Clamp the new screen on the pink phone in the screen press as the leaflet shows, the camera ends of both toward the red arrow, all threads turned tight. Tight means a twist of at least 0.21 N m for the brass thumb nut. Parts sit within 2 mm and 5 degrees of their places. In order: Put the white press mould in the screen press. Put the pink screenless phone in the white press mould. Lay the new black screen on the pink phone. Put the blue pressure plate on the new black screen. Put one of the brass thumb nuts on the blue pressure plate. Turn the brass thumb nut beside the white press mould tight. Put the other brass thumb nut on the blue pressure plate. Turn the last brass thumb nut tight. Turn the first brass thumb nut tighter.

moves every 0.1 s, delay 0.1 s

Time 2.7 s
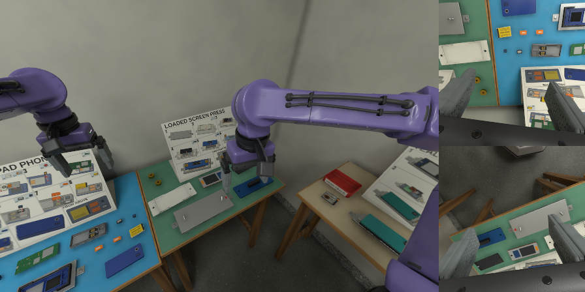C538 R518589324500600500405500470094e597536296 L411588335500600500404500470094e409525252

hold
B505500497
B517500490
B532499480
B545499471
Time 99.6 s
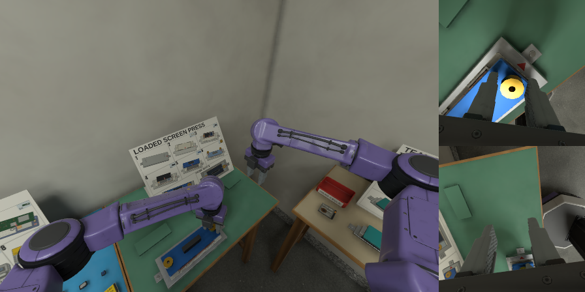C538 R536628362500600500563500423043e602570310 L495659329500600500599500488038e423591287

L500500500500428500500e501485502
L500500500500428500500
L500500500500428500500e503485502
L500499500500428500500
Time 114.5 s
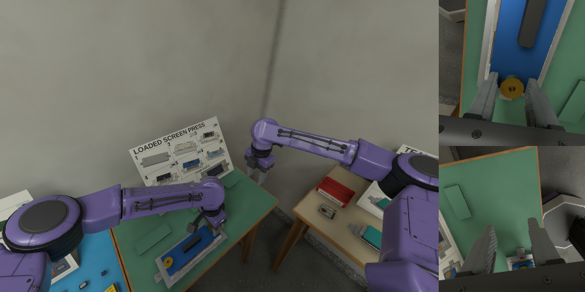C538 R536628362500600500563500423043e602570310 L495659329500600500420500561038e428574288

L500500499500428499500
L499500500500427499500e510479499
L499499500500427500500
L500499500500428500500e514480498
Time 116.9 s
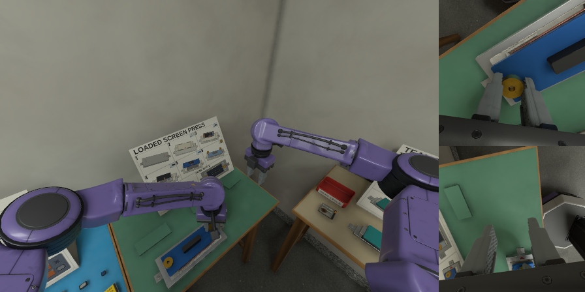C538 R536628362500600500563500423043e602570310 L495659329500600500403500524027e429571288

L500500500500573500500e490522500
L500500500500573500500
L500500500500573500500e492522500
L500500500500573500500
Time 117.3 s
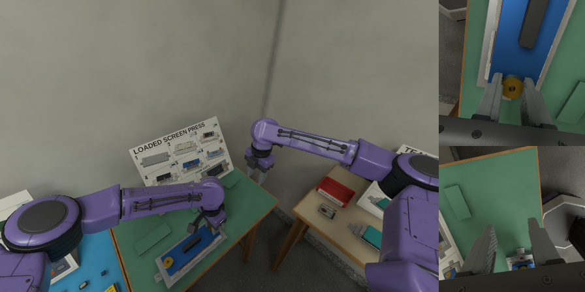C538 R536628362500600500563500423043e602570310 L495659329500600500448500585027e426577288

L500500500500573500500e495520499
L500501500500573500500e494521498
L500501500500573500500
L500501500500573500500e496520498
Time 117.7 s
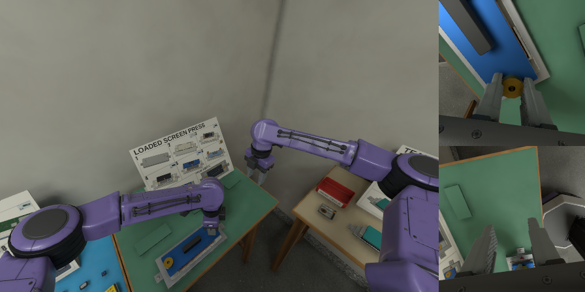C538 R536628362500600500563500423043e602570310 L495660329500600500523500597027e424584288

L500501500500573500500
L500501500500574501500e497518497
L500501500500574501500
L500501500500573501500e499518497
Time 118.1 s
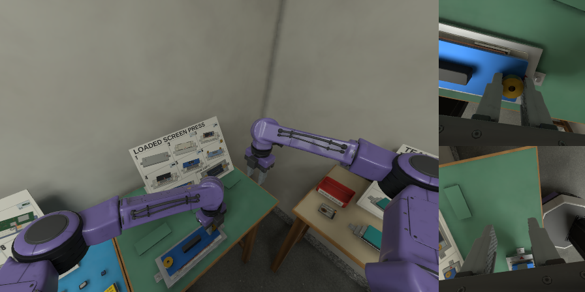C538 R536628362500600500563500423043e602570310 L495659329500600500585500552027e423589287

L500501500500573500500
L500501500500573500500e500518497
L500501500500573500500
L500501500500571500500e501516497
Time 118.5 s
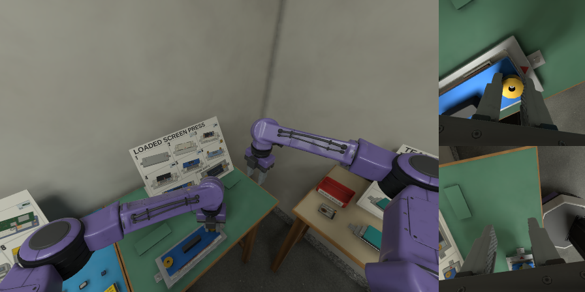C538 R536628362500600500563500423043e602570310 L495660329500600500597500477027e423594286

L500501500500560500500
L500501500500546500500
L500500500500529500500
Le501505499
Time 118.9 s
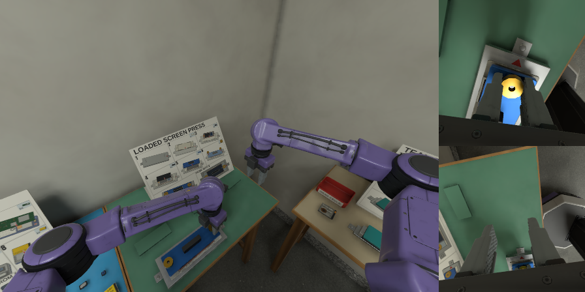C538 R536628362500600500563500423043e602570310 L495660329500600500570500429027e423597286

hold
hold
hold
hold
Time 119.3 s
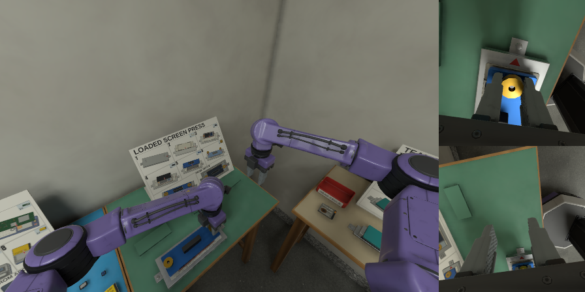C538 R536628362500600500563500423043e602570310 L495660329500600500566500425027e423598285

L500500500500496500511
L500500500500491500500
L500500500500480500500
L500500500500468500500e501495502
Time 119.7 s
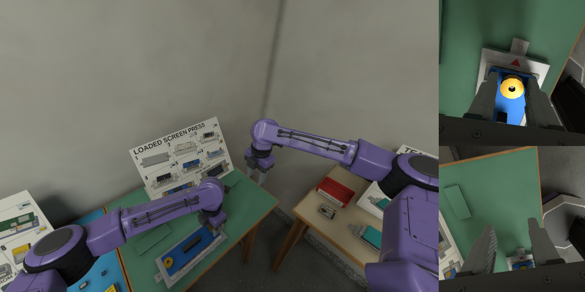C538 R536628362500600500563500423043e602570310 L495660329500600500572500431038e423597285

L500500500500454500500
L500500500500442500500e499489502
L500500500500434500500e501488503
L500500500500430500500
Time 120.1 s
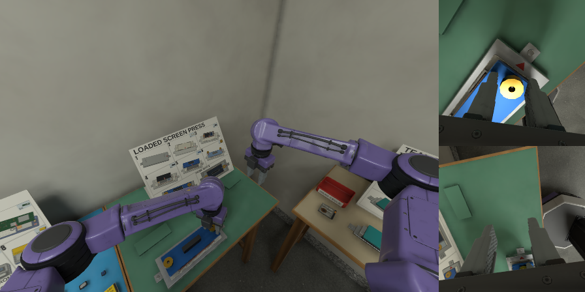C538 R536628362500600500563500423043e602570310 L495660329500600500598500479038e423594286

L500500500500428500500e501484503
L500500500500428500500e502485503
L500500500500428500500
L500499500500428500500e501483502
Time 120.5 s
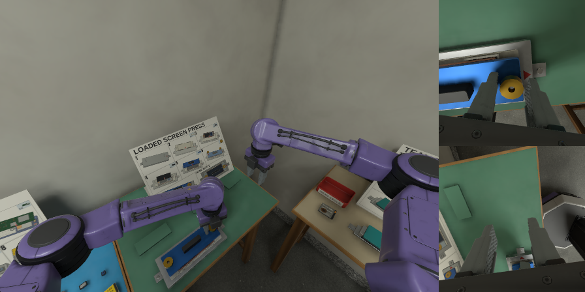C538 R536628362500600500563500423043e602570310 L495660329500600500585500553038e423589287

L500500500500428500500e502484502
L500499500500428500500
L500499500500428500500e504483502
L499500499500428500500
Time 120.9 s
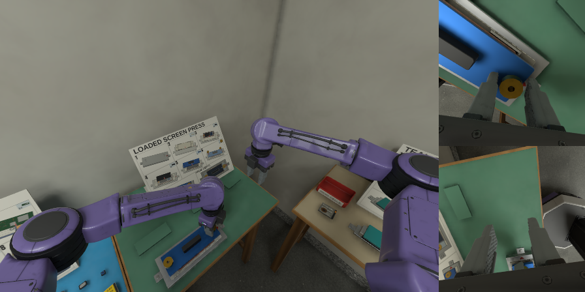C538 R536628362500600500563500423043e602570310 L495659329500600500524500597038e424583288

L499500499500428500500e504482501
L499500500500428500500
L500500500500428500500e507482501
L500500500500427500500
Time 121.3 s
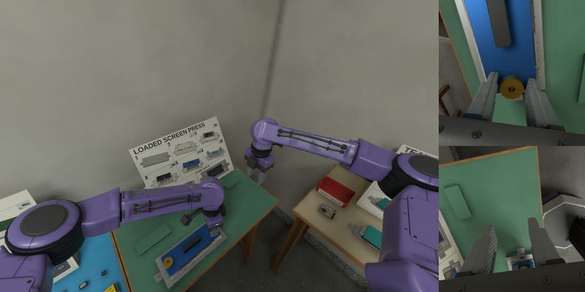C538 R536628362500600500563500423043e602570310 L495660329500600500449500586038e426578288

L500499500500427500500e507482500
L500499500500427499500
L500499500500428499500e509482500
L500500500500428500500
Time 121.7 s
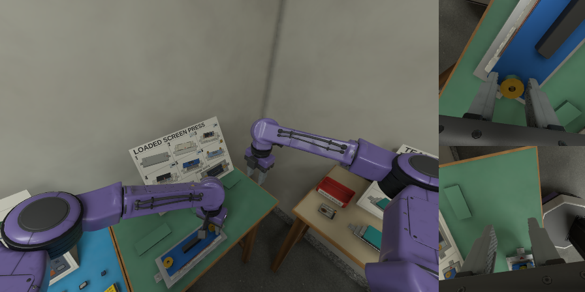C538 R536628362500600500563500423043e602570310 L495660329500600500403500526038e429572288

L500500500500428500500e512481499
L500500500500428500500
L499499500500428500500e512480497
L499499500500428500500
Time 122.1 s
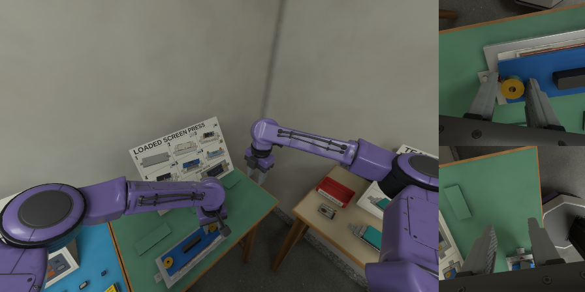C538 R536628362500600500563500423043e602570310 L495660329500600500413500451038e433565288

L499499500500428500500e515480496
L500500500500430500500
L500500500501441500500
L500500500501455500500e512487497
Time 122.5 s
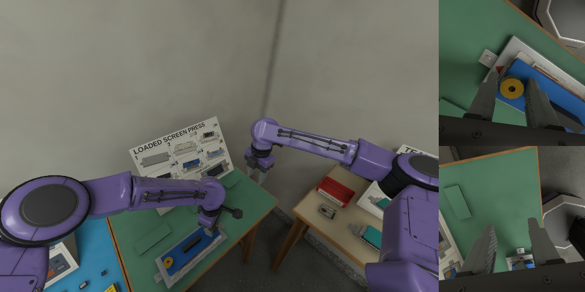C538 R536628362500600500563500423043e602570310 L495660329500600500469500405038e438559287

L499499500500472500500
L499500500500488500482
L499500500500507500500
L500500500500526500500
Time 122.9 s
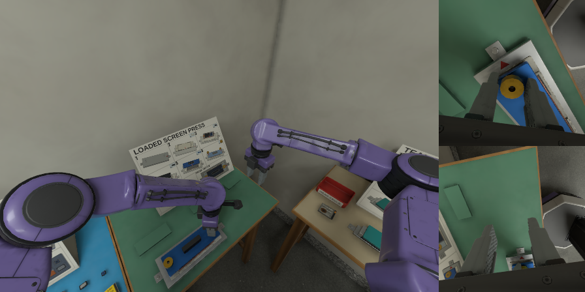C538 R536628362500600500563500423043e602570310 L495660329500600500490500400027e440558286

L500500500500544500500e487513503
L500500500500558500500
L500500500500567500500e481521504
L500500500500571500490
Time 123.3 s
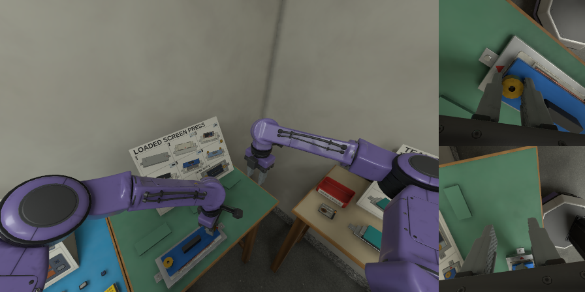C538 R536628362500600500563500423043e602570310 L495660329500600500441500420027e436562287

L500500500500572500500e483524504
L500500500499573500500
L500500500499573500500e485525502
L500500500499573500500
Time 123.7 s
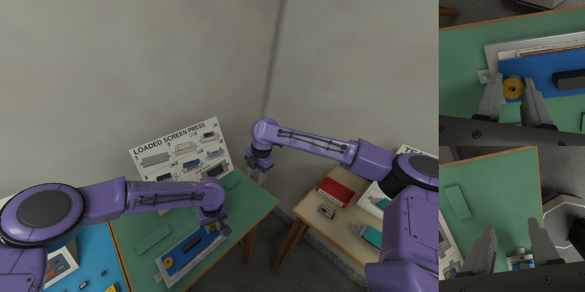C538 R536628362500600500563500423043e602570310 L495660329500600500401500485027e431569288

L500500500500573500500e488523501
L500500500500573500500
L500500500500573500500e491521500
L500500500500573500500e492523500
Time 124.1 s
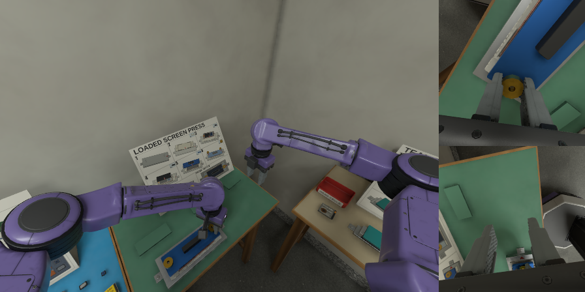C538 R536628362500600500563500423043e602570310 L495660329500600500419500559027e427575288

L500500500500573500500
L500500500500573500500e494520499
L500500500500573500500e495521499
L500500500500571500500
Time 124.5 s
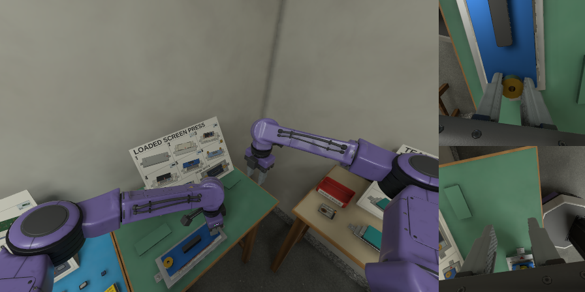C538 R536628362500600500563500423043e602570310 L495660329500600500484500599027e425582288

L500500500500560500500
L500500500500547500500e498511499
L500500500500536500500
L500500500500530500500
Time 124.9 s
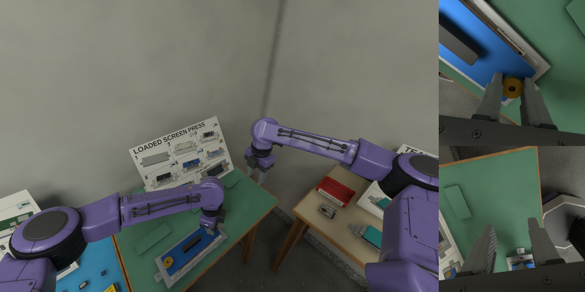C538 R536628362500600500563500423043e602570310 L495660329500600500541500591027e424585288

L500500500500526500500e499508499
L500500500500525500500
L500500500500524500500
L500500500500524500500
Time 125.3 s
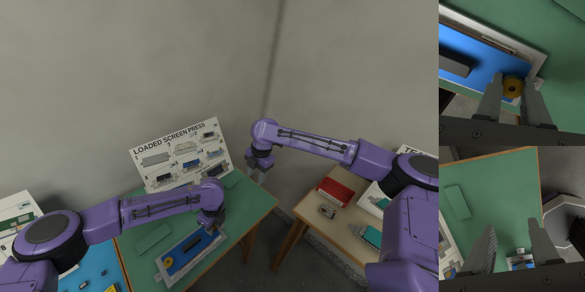C538 R536628362500600500563500423043e602570310 L495660329500600500564500576027e424588287

L500500500500524500500e499506499
L500500500500524500500
L500500501500525500500
L500500501500525500500
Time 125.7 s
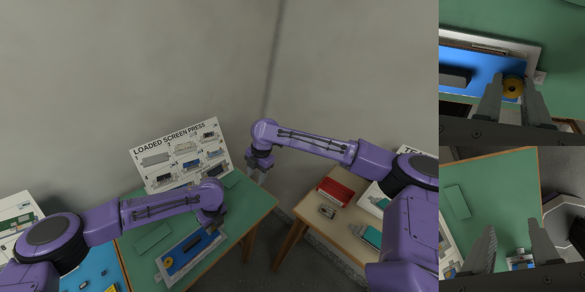C538 R536628362500600500563500423043e602570310 L495660329500600500581500558027e423589287

L500500501500521500500e500506499
L500500500500496500500
hold
hold
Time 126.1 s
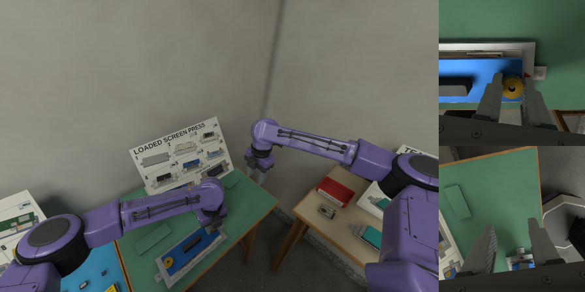C538 R536628362500600500563500423043e602570310 L495660329500600500586500551027e423590287

L500500500500493500500
hold
L500500500500497500515
hold
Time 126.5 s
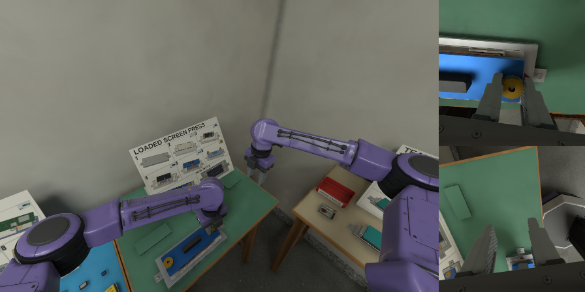C538 R536628362500600500563500423043e602570310 L495660329500600500584500555027e423589287

hold
hold
L500498499500500500500
L500495499
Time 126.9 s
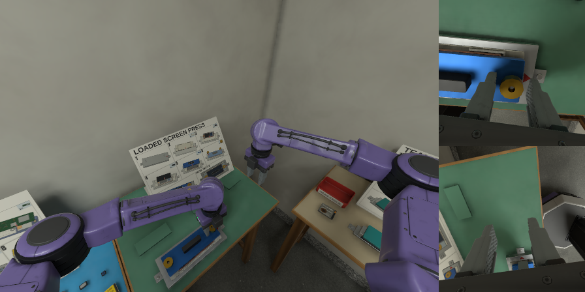C538 R536628362500600500563500423043e602570310 L495660329500600500583500556042e423589287

L499489499
L497480497500499500500
L491476493500497500500e487485498
L478479482500494500500e471487492
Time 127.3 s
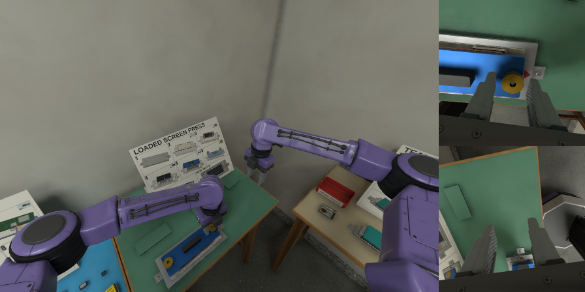C538 R536628362500600500563500423043e602570310 L494655328500600500582500557042e422586287

L464487471500491500503e458488486
L454493462500488500500e448490479
L448497458500486500500e445489474
L446499456499486500500e444490468
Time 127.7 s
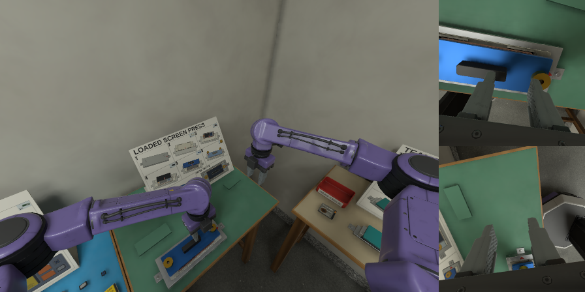C538 R536628362500600500563500423043e602570310 L482652318500600501576499566045e407582282

L447501456499486500500e447491465
L451502458499487501500e452494463
L457505463499488501500
L468513472499491501500
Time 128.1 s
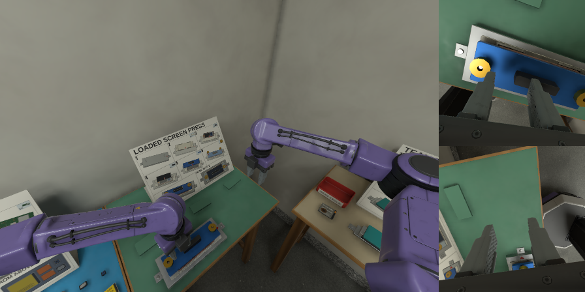C538 R536628362500600500563500423043e602570310 L466652306500600501565499576045e391580271

L478520481499494500500
L488523490
L495520495
L498513498
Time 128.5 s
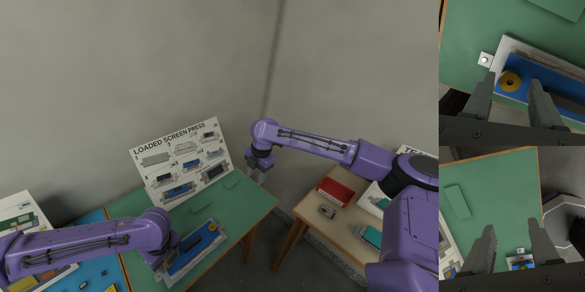C538 R536628362500600500563500423043e602570310 L461658301500600500561499579045e387582266

hold
hold
L500500500500500500475
L500500500
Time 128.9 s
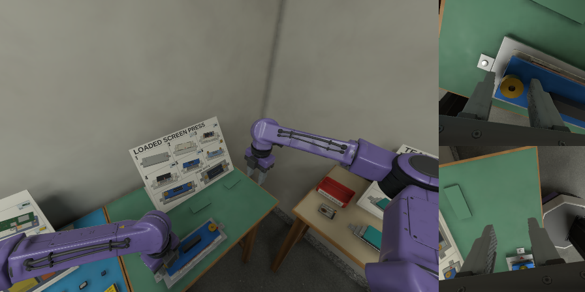C538 R536628362500600500563500423043e602570310 L461660301500600500561500579036e387583266

hold
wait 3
L500500500500507500490e501504500
L500500500500514500500
L500500500500521500500
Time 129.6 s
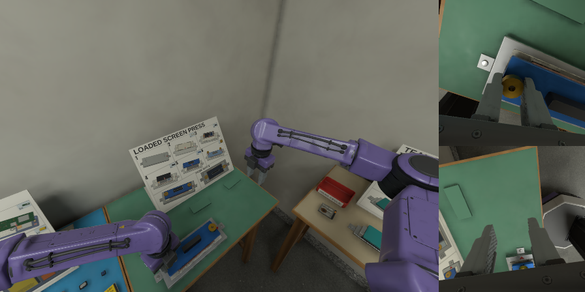C538 R536628362500600500563500423043e602570310 L461660301500600500564500577027e387584266

L500500500500524500500
L500500500500524500500e500506499
L500500500500524500500
L500500500500524500500
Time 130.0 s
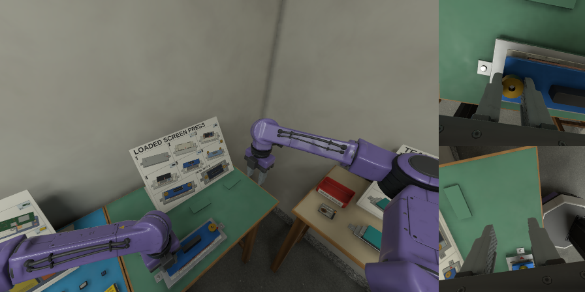C538 R536628362500600500563500423043e602570310 L461660301500600500580500560027e387585266

L500500500500525500500
L500500500500525500500
L500500500500524500500e500505499
L500500500500520500500
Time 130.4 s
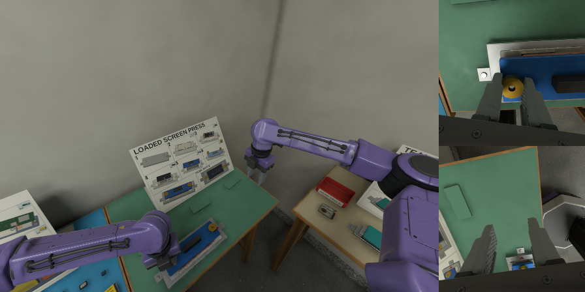C538 R536628362500600500563500423043e602570310 L461660301500600500593500537027e387586266

L500500500500516500500
L500500500500512500500
L500500500500499500500
hold
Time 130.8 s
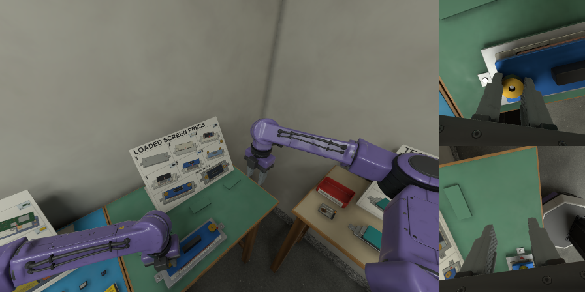C538 R536628362500600500563500423043e602570310 L461660301500600500598500522027e387587266

hold
hold
hold
L500500500500498500515
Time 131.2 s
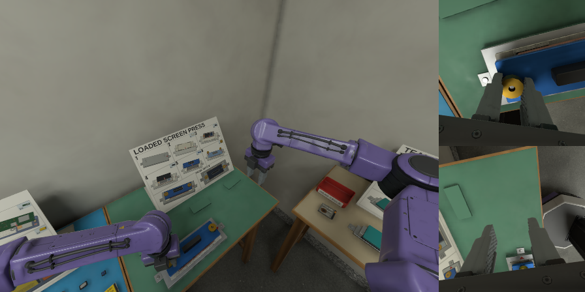C538 R536628362500600500563500423043e602570310 L461660301500600500597500525027e387586266

hold
hold
hold
L500499500
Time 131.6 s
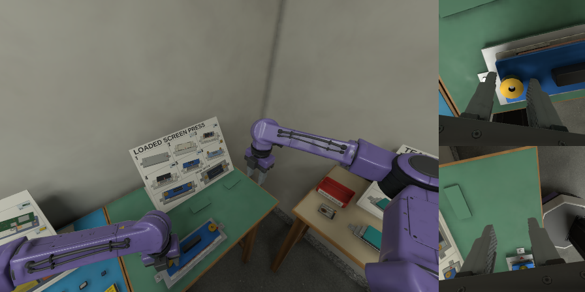C538 R536628362500600500563500423043e602570310 L461660301500600500596500527042e387586266

L500496500
L500492500
L500483500
L499474499e496487497
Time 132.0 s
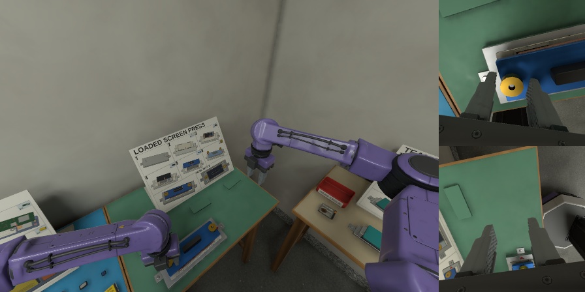C538 R536628362500600500563500423043e602570310 L461658301500600500596500527042e386585266

L492464498e492482492
Re500501500 L483457496e486478484
L473453494e480476474
L466453492
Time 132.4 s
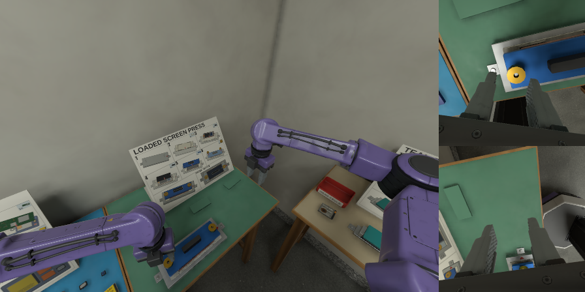C538 R536628362500600500563500423043e602570310 L457646300500600500596500527042e383579261

L465458492
L468464493
L475473494
L481480496
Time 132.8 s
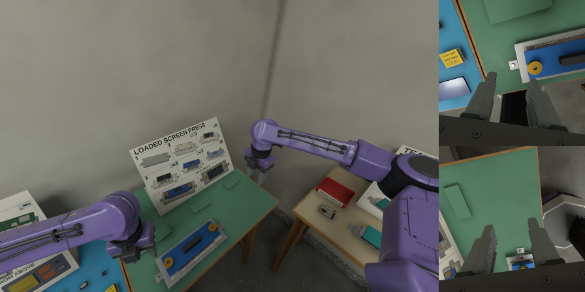C538 R536629362500600500563500423043e602571310 L447634298501600500596499527042e377573252

L488488498
hold
hold
hold
